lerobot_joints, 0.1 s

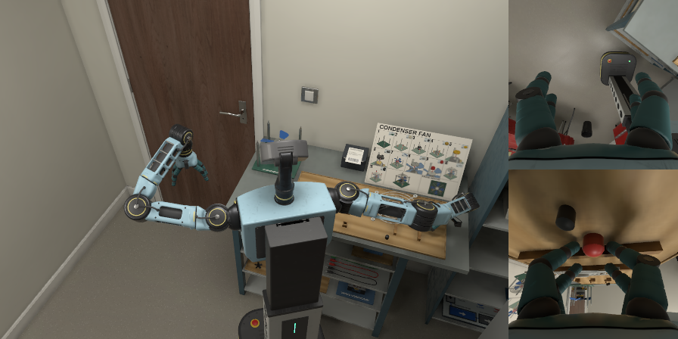R joints 101 120 -120 54 -52 89 -33, 134 -660 34, 35 45 -82, -79 61 0, 35, tips 19 -26 131, 19 26 131, -19 26 131, -19 -26 131. L joints 126 80 -92 121 -66 115 -43, 339 321 314, 0 0 -100, 0 -100 0, 112, tips 19 66 131, 19 -66 131, -19 -66 131, -19 66 131. Torso joints 733. Base. Camera -872 235 1457, 72 -11 -69, -18 -98 -4
{"right_j1.pos": 101.5, "right_j2.pos": 119.7, "right_j3.pos": -120.1, "right_j4.pos": 54.2, "right_j5.pos": -52.2, "right_j6.pos": 88.5, "right_j7.pos": -33.3, "right_grip.pos": 32, "right_thumb_x.pos": 18.8, "right_thumb_y.pos": -25.9, "right_thumb_z.pos": 131.3, "right_index_x.pos": 18.6, "right_index_y.pos": 25.7, "right_index_z.pos": 131.1, "right_middle_x.pos": -18.6, "right_middle_y.pos": 25.6, "right_middle_z.pos": 131.3, "right_ring_x.pos": -18.6, "right_ring_y.pos": -25.6, "right_ring_z.pos": 131.2, "left_j1.pos": 125.8, "left_j2.pos": 79.6, "left_j3.pos": -91.5, "left_j4.pos": 120.8, "left_j5.pos": -65.6, "left_j6.pos": 115.0, "left_j7.pos": -43.5, "left_grip.pos": 100, "left_thumb_x.pos": 18.6, "left_thumb_y.pos": 66.1, "left_thumb_z.pos": 131.1, "left_index_x.pos": 18.6, "left_index_y.pos": -66.1, "left_index_z.pos": 131.0, "left_middle_x.pos": -18.6, "left_middle_y.pos": -66.1, "left_middle_z.pos": 131.0, "left_ring_x.pos": -18.6, "left_ring_y.pos": 66.1, "left_ring_z.pos": 131.0, "t1.pos": 732.6, "forward.pos": 0.0, "left.pos": 0.0, "turn_left.pos": 0.0}

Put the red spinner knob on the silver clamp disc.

{"right_j1.pos": 101.4, "right_j2.pos": 119.7, "right_j3.pos": -120.0, "right_j4.pos": 54.3, "right_j5.pos": -52.2, "right_j6.pos": 88.5, "right_j7.pos": -33.2, "right_grip.pos": 15, "right_thumb_x.pos": 18.8, "right_thumb_y.pos": -13.9, "right_thumb_z.pos": 131.3, "right_index_x.pos": 18.6, "right_index_y.pos": 13.7, "right_index_z.pos": 131.1, "right_middle_x.pos": -18.6, "right_middle_y.pos": 12.6, "right_middle_z.pos": 131.3, "right_ring_x.pos": -18.6, "right_ring_y.pos": -13.6, "right_ring_z.pos": 131.2, "left_j1.pos": 125.8, "left_j2.pos": 79.6, "left_j3.pos": -91.5, "left_j4.pos": 120.8, "left_j5.pos": -65.6, "left_j6.pos": 115.0, "left_j7.pos": -43.5, "left_grip.pos": 100, "left_thumb_x.pos": 18.6, "left_thumb_y.pos": 66.1, "left_thumb_z.pos": 131.0, "left_index_x.pos": 18.6, "left_index_y.pos": -66.1, "left_index_z.pos": 131.0, "left_middle_x.pos": -18.6, "left_middle_y.pos": -66.1, "left_middle_z.pos": 131.0, "left_ring_x.pos": -18.6, "left_ring_y.pos": 66.1, "left_ring_z.pos": 131.0, "t1.pos": 732.6, "forward.pos": 0.0, "left.pos": 0.1, "turn_left.pos": 0.0}
